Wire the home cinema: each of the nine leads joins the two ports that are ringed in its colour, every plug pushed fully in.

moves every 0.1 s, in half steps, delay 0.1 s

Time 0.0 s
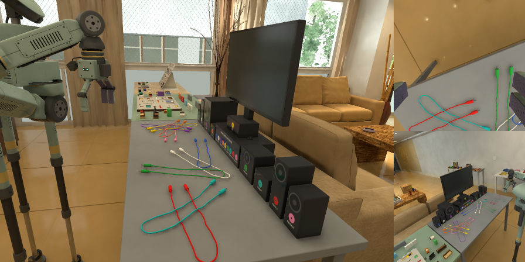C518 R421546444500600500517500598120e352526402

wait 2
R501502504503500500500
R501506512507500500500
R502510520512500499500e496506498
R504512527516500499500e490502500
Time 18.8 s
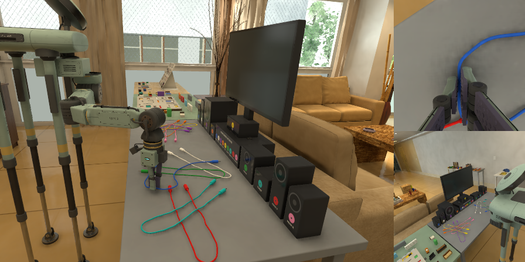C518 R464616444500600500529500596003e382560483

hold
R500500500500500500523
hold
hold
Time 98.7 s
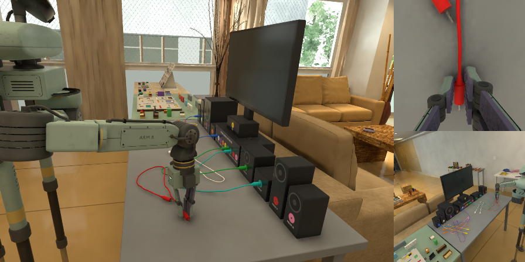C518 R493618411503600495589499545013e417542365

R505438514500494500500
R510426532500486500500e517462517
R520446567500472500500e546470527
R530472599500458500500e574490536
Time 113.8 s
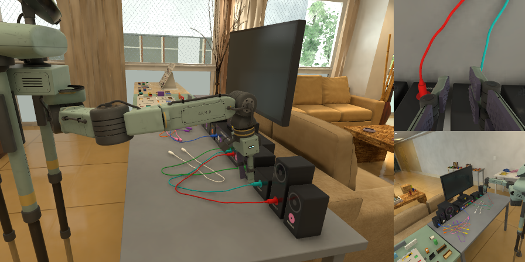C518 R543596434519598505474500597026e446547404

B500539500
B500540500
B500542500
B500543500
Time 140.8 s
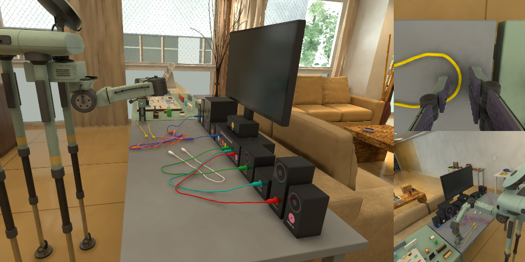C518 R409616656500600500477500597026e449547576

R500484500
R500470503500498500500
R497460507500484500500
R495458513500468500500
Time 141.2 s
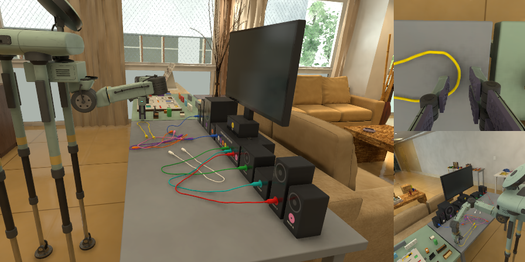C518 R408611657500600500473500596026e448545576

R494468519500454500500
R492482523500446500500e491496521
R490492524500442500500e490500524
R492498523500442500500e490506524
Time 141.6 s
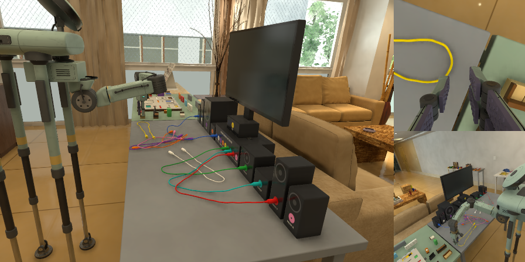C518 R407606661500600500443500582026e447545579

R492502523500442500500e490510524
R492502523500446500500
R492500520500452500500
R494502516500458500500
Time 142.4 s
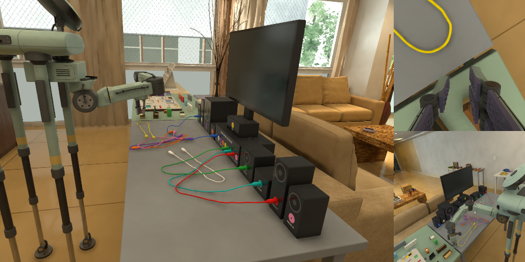C518 R404606668500600500406500533026e444548587

hold
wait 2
B500497500
B500493500
B500488500
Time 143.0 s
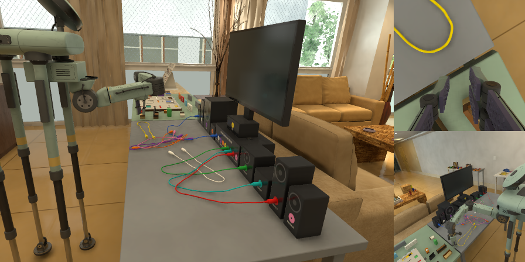C518 R405606667500600500406500533026e444548586

B500485500
B500481500
B500478500
B500475500
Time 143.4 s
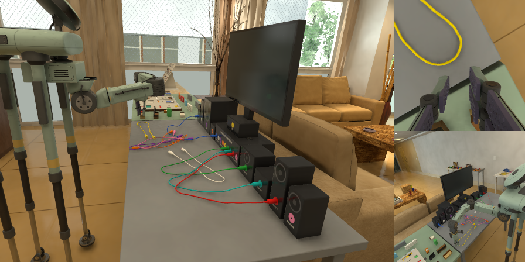C518 R406606659500600500406500533026e446548578

B500472500
B500468500
B500466500
B500464500
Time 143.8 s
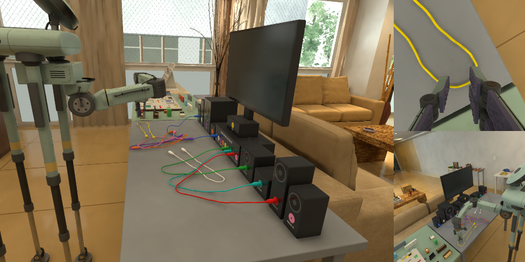C518 R410606646500600500406500533026e449548565

B500462500
B500460500
B500459500
B499457500
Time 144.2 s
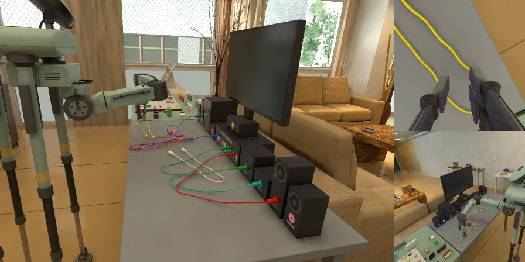C518 R413606629500600500406500533026e453548548

B499457500
B500456500
B500455500
B500456500
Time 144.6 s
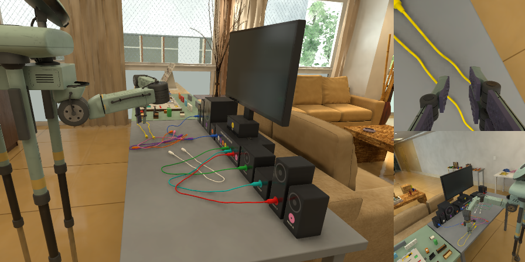C518 R418606610500600500406500533026e457548529

B500457500
B500458500
B500458500
B500459500
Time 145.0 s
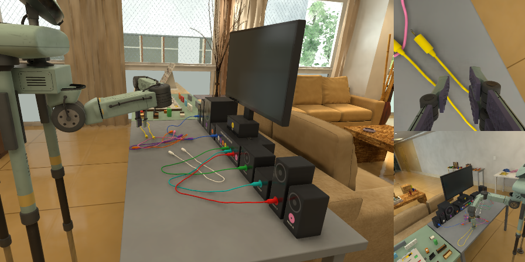C518 R422606592500600500406500533026e461548511

B500461500
B500464500
B500466500
B500468500
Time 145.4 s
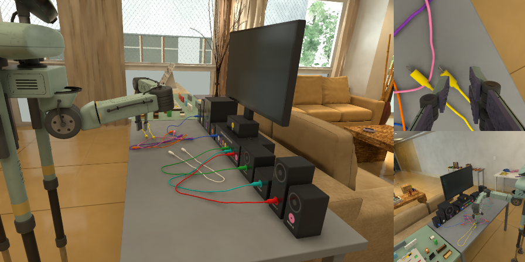C518 R426606577500600500406500533026e465548495

B500471500
B499475500
B499478500
B500481500
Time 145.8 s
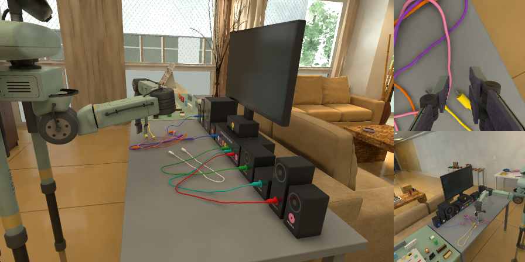C518 R428606565500600500406500533026e468548484

B500485500
B500489500
B500492500
hold
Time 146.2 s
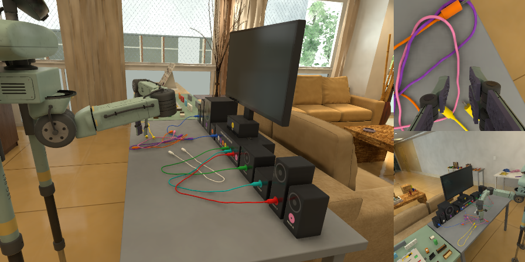C518 R429606560500600500406500533026e469548479

hold
hold
R501516502
R501532502
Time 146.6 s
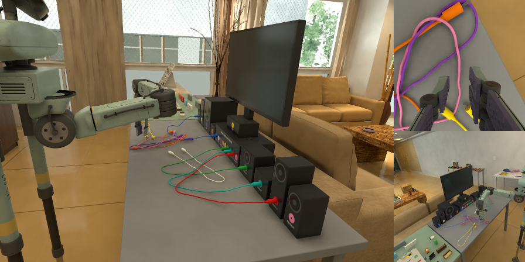C518 R429608560500600500406500533026e469549479

R500544503
R498548501
R500538500
R500526500
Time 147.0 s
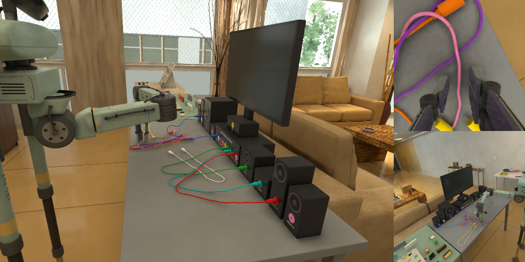C518 R429617561500600500406500533026e469554479

R500514500
hold
R500504500498500501475
Re498492501
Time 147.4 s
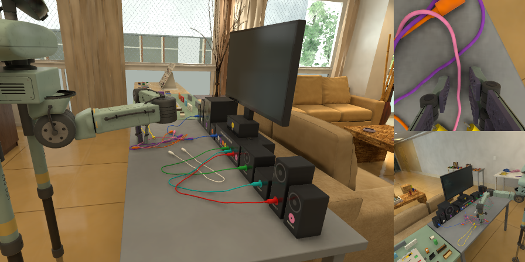C518 R429618561500600500406500533026e469555479

hold
hold
hold
hold
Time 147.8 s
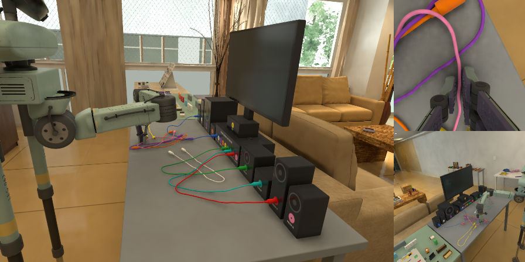C518 R429618561500600500406500533004e469554479

R500502500
hold
hold
hold
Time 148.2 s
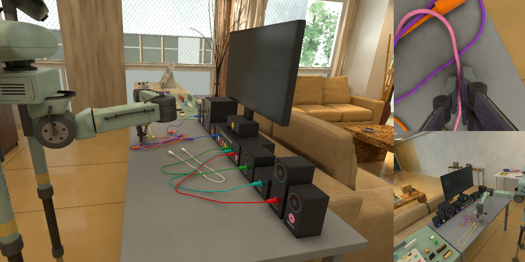C518 R429618561500600500406500533003e469554479

R502482499503502498500
R504460499506502498500
R508430501509504496500
R510408503512506496500e503452481
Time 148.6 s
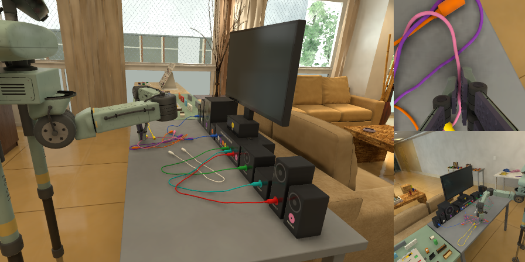C518 R430610561502600504406500535003e470550477

R510392503514506495500e501442477
R512388504514506495500e500444476
R512392504513504494500e496448481
R511392502514504492500e493448483
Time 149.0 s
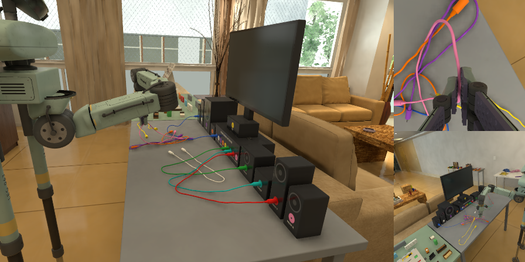C518 R433586561506599515408500538003e470538472

R511392502514506492500e491446480
R512390504515506494500e487446482
R512386504515506494500e486448483
R511390502514506492500e484452487
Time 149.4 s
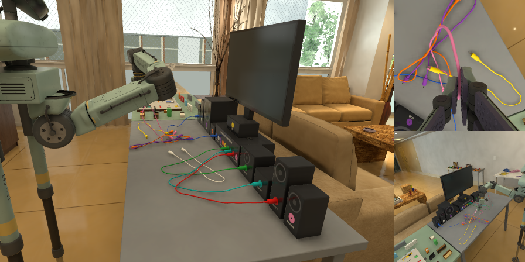C518 R435565562511596524409500542003e468529469

R512390504514506492500e484466499
R512390504514506492500e486478505
R512392504514506492500e482468503
R511390502514506492500e474454498
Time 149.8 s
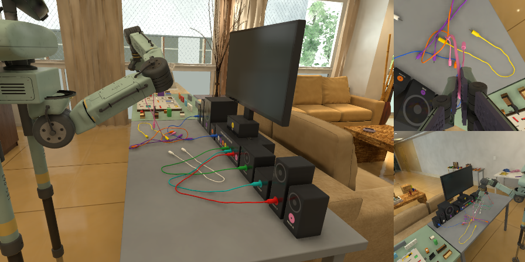C518 R438541562517593534411500546003e465522468

R510390503514506492500e471450496
R511388502513506491500e471464508
R513386501513506491500e472470512
R514396492514506492500
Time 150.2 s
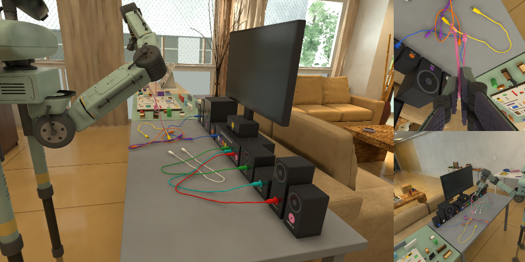C518 R441513563524587543413500550003e458511469

R515412462513504494500
R517434430510502493500
R516468408507498495500
R515494396
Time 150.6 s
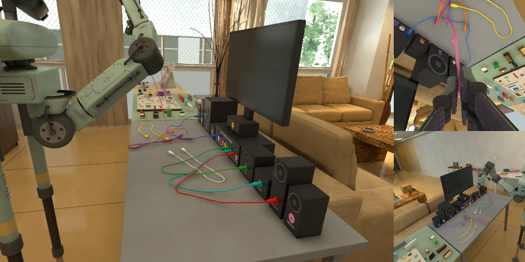C518 R444499549529582549414500551003e459507459

R516508391498498501500e535518414
R514512388496496501500e531520412
R513512386e528526414
R514512390498496501500e517518403
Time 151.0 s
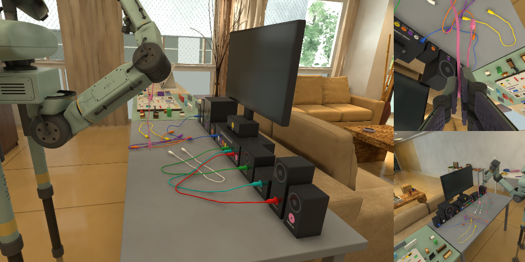C518 R446500528528582550413500549003e465511445

R515514392e506512386
R514514388497498502500e494510373
R515524389495500503500e484514372
R515538396493504505500e478520378
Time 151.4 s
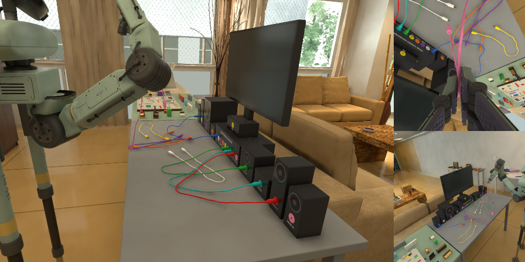C518 R450503502527582550412500548003e465515414

R517556405491512504500e470522384
R518570414490518507500e458522388
R520578420489520508500e456526399
R520580420487522509500e451526405
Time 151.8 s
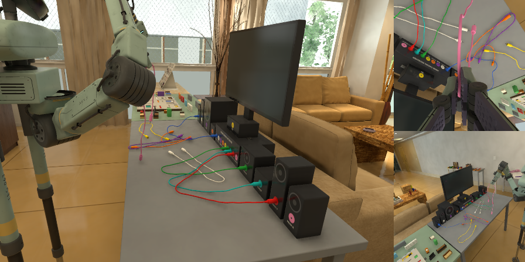C518 R453517482529586541418500558003e458521390

R518580421487522509500e447528410
R517578422490522510500e440528415
R517576422490522510500e436528423
R518576421488522511500e428522428
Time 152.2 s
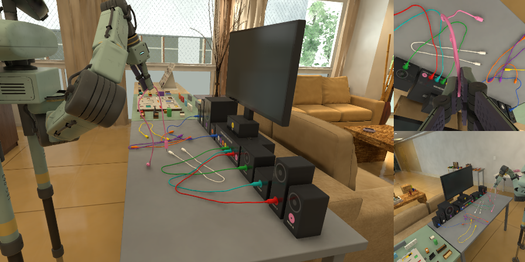C518 R457535465529591529429500570003e445527371

R519578419489524512500e424524433
R518576421489524512500e422520440
R517578420488524514500e420516449
R517576420489522515500e434526458
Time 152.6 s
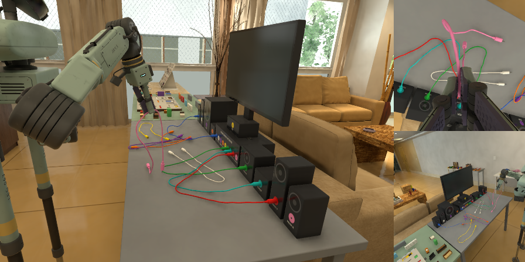C518 R461552448524596517442500582003e428532358

R517576420490524514500e434522465
R518576421490524514500e431510471
R517576420491524516500e441518475
R517574420491522516500e459530480
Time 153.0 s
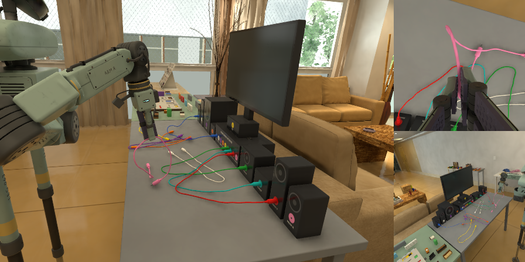C518 R465567433516598508456499590003e417536353

R519576419491520516500e455516485
R517574420492518513500e448500488
R517572420494516509500e453512489
R520572417496514508500e464532486
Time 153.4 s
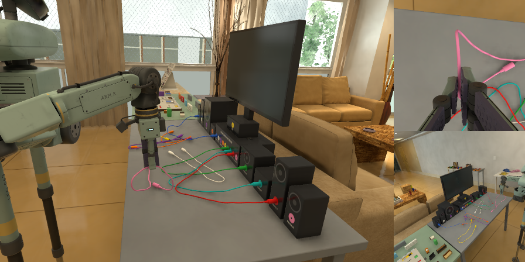C518 R469586413504600502471500596003e404541348

R521572419497510507500e472542488
R519570419496508505500e470540489
R519572416e470542492
R523568418498502501500e473540492
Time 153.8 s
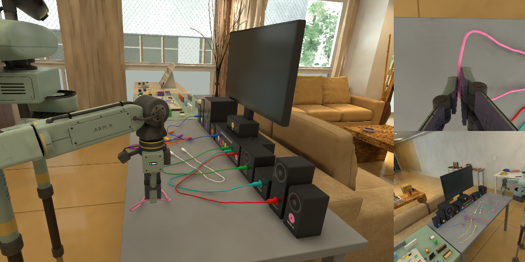C518 R472599397500600501477499597003e399548346

R521566419e477542494
R518560429e481532497
R514548444
R512530462
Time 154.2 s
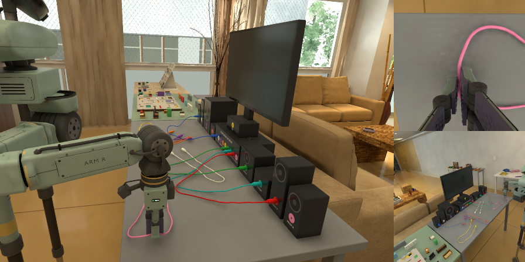C518 R476614381499600501477499597003e394557345

R506512481
R503504493499500498500
hold
hold
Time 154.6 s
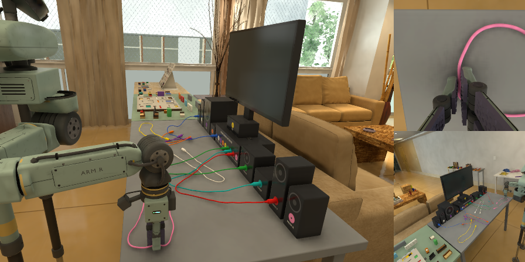C518 R477616377500600500477500597003e392559345

hold
hold
hold
R501500502500500500523
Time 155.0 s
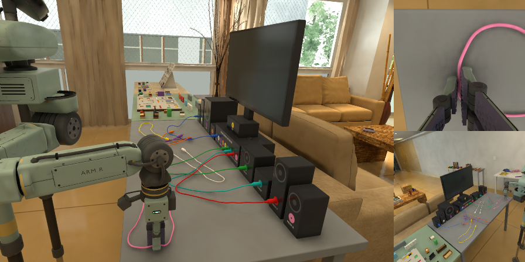C518 R477616377500600500477500597003e392559345

hold
R500500500
hold
hold
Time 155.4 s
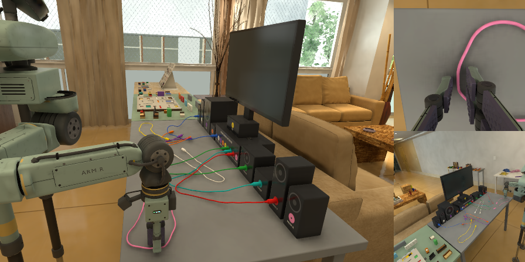C518 R477616377500600500477500597022e393559345

hold
R500496500
R500482500
R500466503500498500500
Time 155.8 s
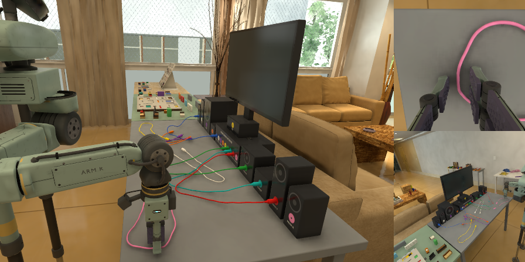C518 R477615377500600500477500597026e393559345

R500452517500484500500
R499450533502466499500
R498466546502452499500e516488501
R499486554502442499500e520496501
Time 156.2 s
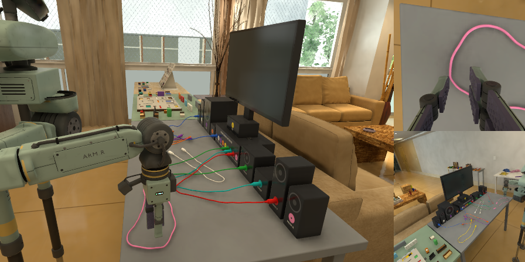C518 R477605383501600501456500590026e395555345

R500498559502438499500e526500502
R500500559502438499500
R499500557502438499500
R497502556502440499500
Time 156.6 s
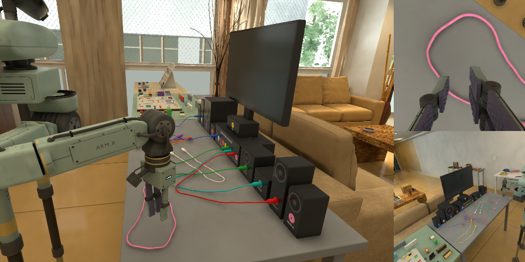C518 R477605394501600501424500565026e399555346

R499502557503440498500
R498500560504438499500e535510505
R497500558503438500500e539504507
R498500560503438500500e547504511
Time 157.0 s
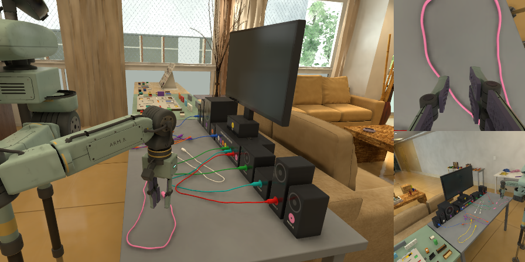C518 R476605407501600504403500524026e407558346

R499502564503438500500e549508510
R498504567502442499500e555508515
R498508570502446499500e561510521
R497508568503452500500e559510522
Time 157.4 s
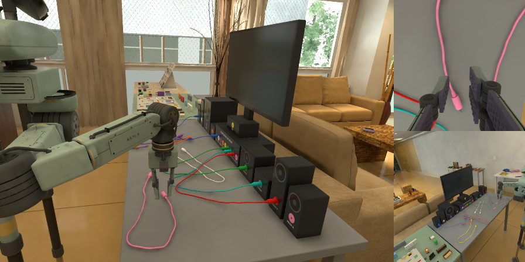C518 R476606423499600505403500474026e421560350

R498506553501466502500e547504518
R498506538500478500500e536502516
R499504520502490499500e516502509
hold
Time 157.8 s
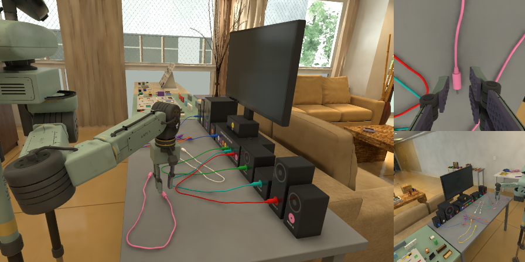C518 R475607432497600505410500456026e429560354

hold
hold
R501514502500498500500
R502528503500494500500
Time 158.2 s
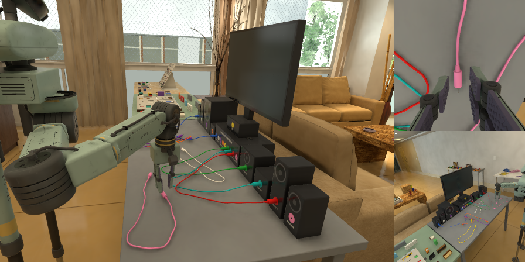C518 R475608432498600505410500456026e429561353

R502538503
R501542502500496500500
R500536503
R500524500
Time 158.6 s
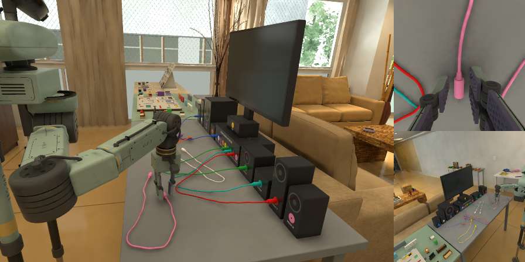C518 R476616433497600505412500453026e429565354

hold
R500504500
R500504500500500500474
hold
